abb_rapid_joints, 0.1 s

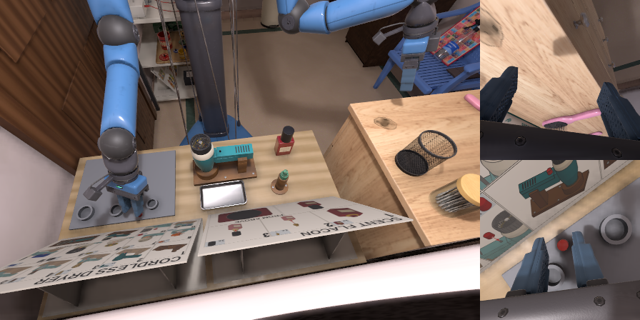R joints -2 16 65 -12 -59 -150, 613 -235 845, 39 -16 -90, -40 -92 -1, 30. L joints 55 11 110 0 -95 -4, 360 619 1045, 24 35 -90, -79 62 3, 94. Torso joints 805. Base. Camera 843 52 1461, -51 6 -86, 11 99 1
T_ROB_R: MoveAbsJ [-2.2,16.2,65.2,-12.1,-58.8,-150.1], vmax, fine, tool0;
T_ROB_R: g_MoveTo 30.0;
T_ROB_L: MoveAbsJ [55.4,10.6,109.7,0.1,-95.0,-3.8], vmax, fine, tool0;
T_ROB_L: g_MoveTo 94.0;
Set_torso [805.3];
Set_base [0.0,0.0,0.0];

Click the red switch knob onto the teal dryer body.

T_ROB_R: MoveAbsJ [-2.3,16.7,62.4,-12.8,-56.4,-149.8], vmax, fine, tool0;
Set_base [0.1,0.2,0.0];
